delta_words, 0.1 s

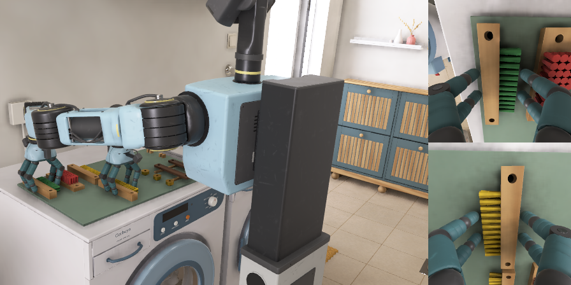R -258 543 1201, 1 100 0, -62 1 -78, 57, tips 19 -36 131, 19 37 131, -19 37 131, -19 -36 131. L -495 541 1187, 1 100 0, 64 0 77, 56, tips 18 36 131, 19 -36 131, -19 -36 131, -19 36 131. Base. Camera 1420, 2 30 95, 100 -6 0

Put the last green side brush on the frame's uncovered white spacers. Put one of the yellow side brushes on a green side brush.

R left 1 down 2 tipaway 0 open 1t500500500i500500500m500500500 L down 1 tipaway 0 open 1t500500500i500500500m500500500r500500500
